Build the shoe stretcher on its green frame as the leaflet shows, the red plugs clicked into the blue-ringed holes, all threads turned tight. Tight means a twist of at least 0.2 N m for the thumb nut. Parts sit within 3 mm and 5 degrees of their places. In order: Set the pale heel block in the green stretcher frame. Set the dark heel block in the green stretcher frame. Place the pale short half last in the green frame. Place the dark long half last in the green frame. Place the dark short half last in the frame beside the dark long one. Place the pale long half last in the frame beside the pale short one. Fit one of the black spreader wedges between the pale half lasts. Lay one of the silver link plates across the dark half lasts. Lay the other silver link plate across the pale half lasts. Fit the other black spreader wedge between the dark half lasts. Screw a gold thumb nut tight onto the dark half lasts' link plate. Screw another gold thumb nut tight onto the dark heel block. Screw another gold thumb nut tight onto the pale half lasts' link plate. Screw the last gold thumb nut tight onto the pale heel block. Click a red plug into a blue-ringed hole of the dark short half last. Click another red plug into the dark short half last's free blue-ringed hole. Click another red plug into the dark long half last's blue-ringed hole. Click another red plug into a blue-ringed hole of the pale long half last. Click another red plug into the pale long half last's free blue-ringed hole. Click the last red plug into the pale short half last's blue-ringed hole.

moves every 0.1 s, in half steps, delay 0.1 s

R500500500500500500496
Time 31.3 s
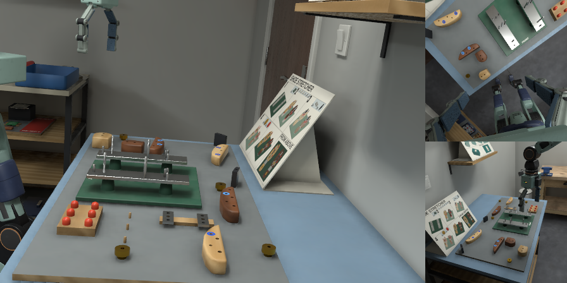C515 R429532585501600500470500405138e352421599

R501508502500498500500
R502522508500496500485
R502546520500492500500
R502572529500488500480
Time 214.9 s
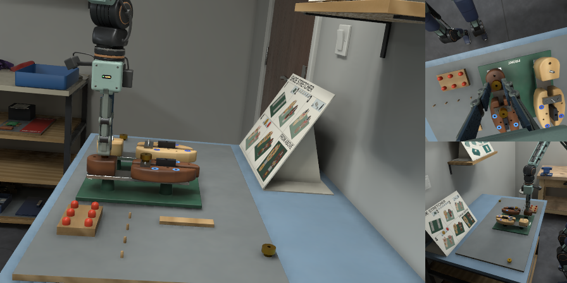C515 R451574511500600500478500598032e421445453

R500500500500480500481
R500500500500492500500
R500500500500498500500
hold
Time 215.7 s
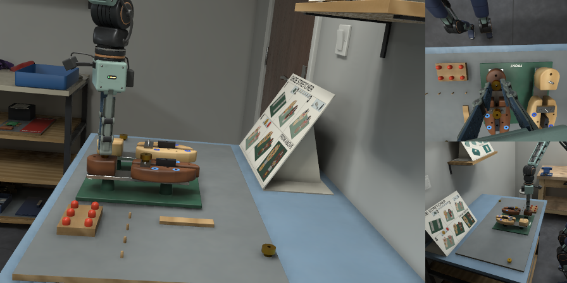C515 R451574511500600500470500595024e421445453

R500500500500584500500
R500500500500610500500
R501500497500616500500
R501500497497616499500
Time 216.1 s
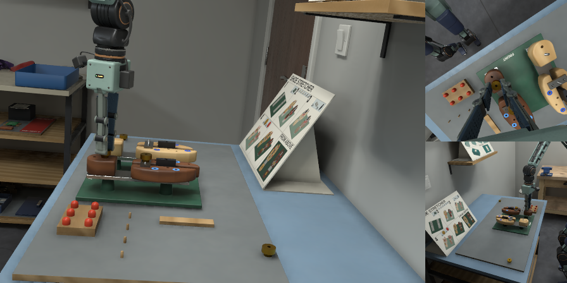C515 R451574511500600501542499591024e417442459

R501500497497616499500
R501502497498616501500
R501502497498616501500
R500502496498616501500
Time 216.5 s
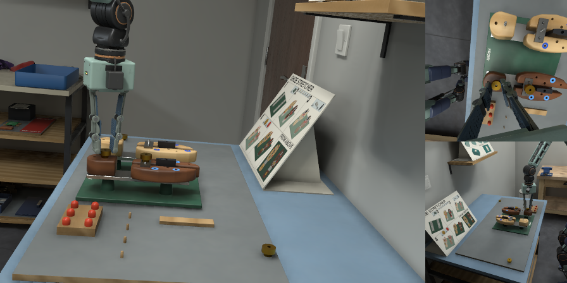C515 R451574511501600501596499527024e412439466

R500502496498616501500
R500502496496616502500
R498502496496618502500
R498502496498616501500
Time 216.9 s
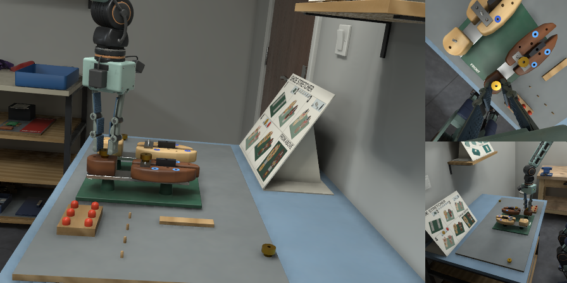C515 R451574512501600501582500443024e408438474

R498502496498616501500
R498502496498618501500
R498502496498616501500
R498500496498616501500
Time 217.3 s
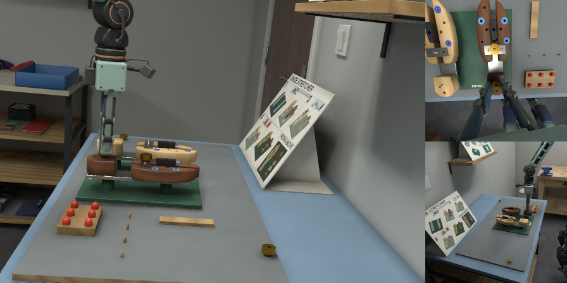C515 R451574511501600501508501400024e403437480

R498500496498616501500
R498500496498616501500
R498500496497614499500
R498500496497616499500
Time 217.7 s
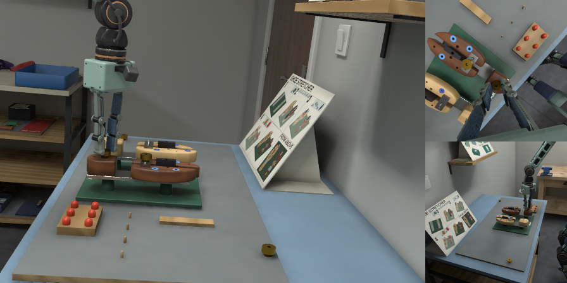C515 R451574511500600501429501430024e399438487

R499500498498614501500
R499500498498600501500
R499500498498578501500
R499500498498560501500
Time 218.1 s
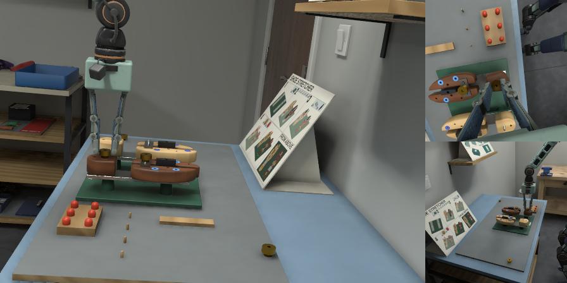C515 R451574511500600501400501495024e396439492

R499500498498552501500
R501500497498544501500
R501500497500536500500
R501500497500526500500
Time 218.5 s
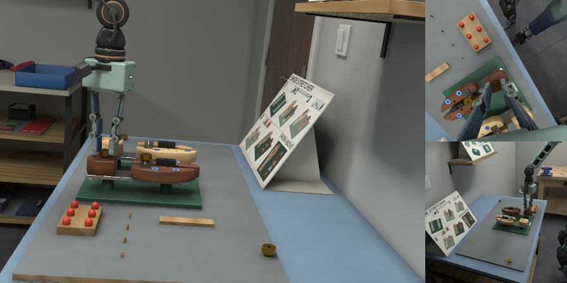C515 R451574511500600501404500528024e394439495

R501500497500518500500
R502500499498514501500
R502500499497512499500
R502500499499512498500
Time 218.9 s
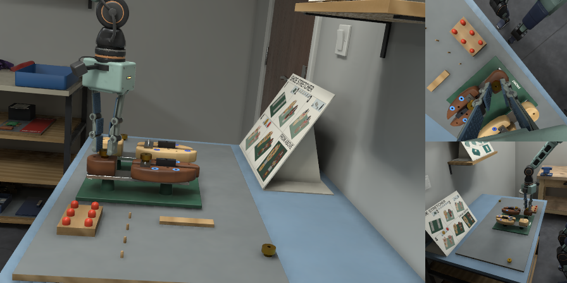C515 R451574511500600500408500538024e393440497

R502500499502512499500
R503500501500510500500
R503500501500510500500
R503500501499512498500
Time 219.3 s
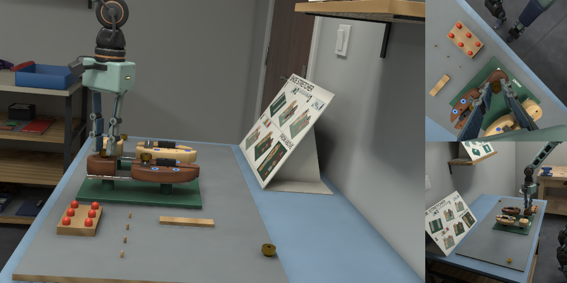C515 R451574511500600500411500545024e393440497

R503500501499512498500
R503500501500512500500
R503500501502512499500
R503500501501516497500
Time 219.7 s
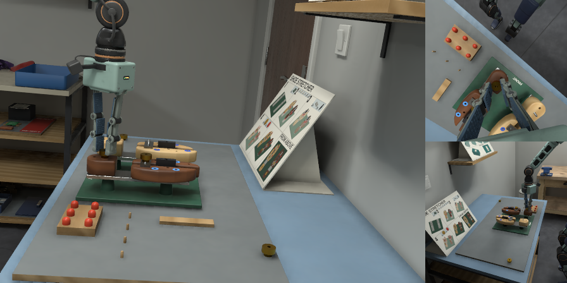C515 R451574511500600501416500554024e393440498

R503500501499524498500
R503500501500532500500
R502500499500534500500
R500500500500492500500
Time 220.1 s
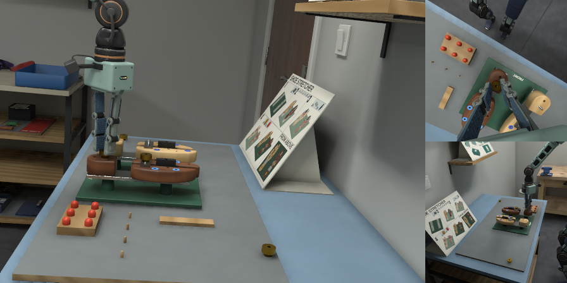C515 R451574511500600501428500569024e391441499

hold
hold
hold
hold
R500500500500496500510
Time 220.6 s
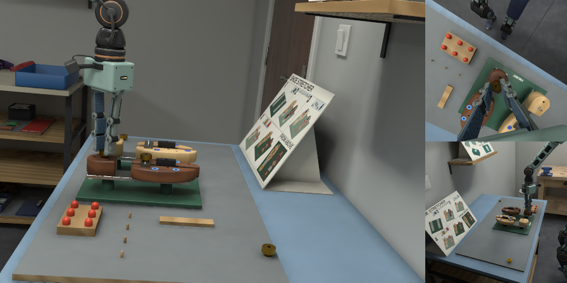C515 R451574511500600501423500563024e392441499

R500500500500496500509
hold
hold
hold
hold
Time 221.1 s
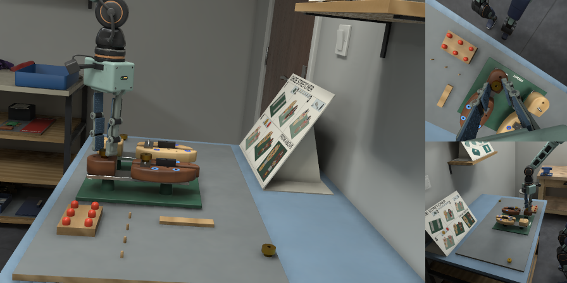C515 R451574511500600501422500562033e392441499

R504486498500498500500
R510474492500492500500
R537474475500472500500
R567482456499448498500
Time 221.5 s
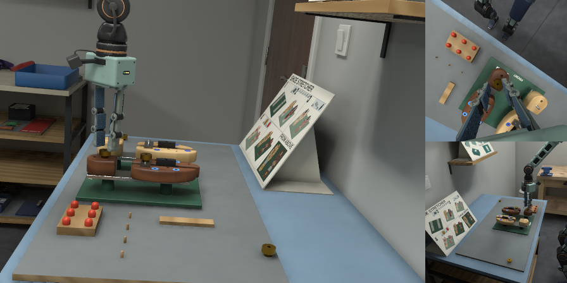C515 R454570509500600500416500554033e393439496

R590498444499432498500
R598508437501426497503
R601516435501422497500
R599518435499422498500
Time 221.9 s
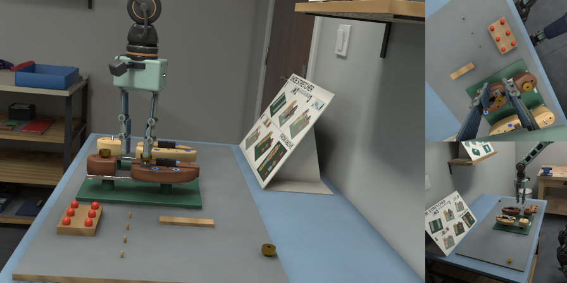C515 R475571496502600500400502503036e408444488

R601522435499422498500
R601524435500422496500
R600524436500424496500
R600524436498424496500
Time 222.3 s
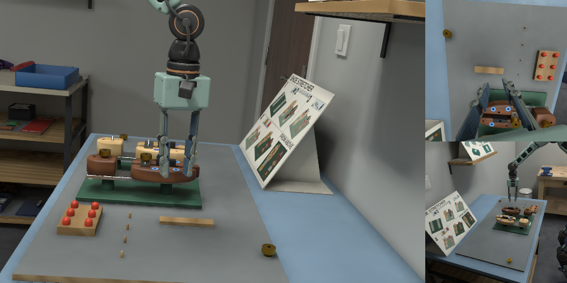C515 R498576482503600500415503447036e425454477

R600526436498422496503
R600526436497422495500
R598526437497424495500
R595526441497426495500
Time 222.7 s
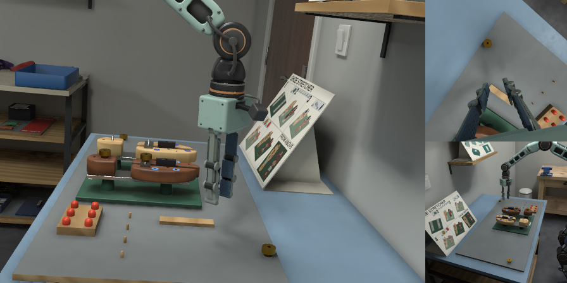C515 R520581469505600500458502409039e439471465

R588526448498434496500
R575524454498444496500
R557522467498456496500
R544518476498468496500
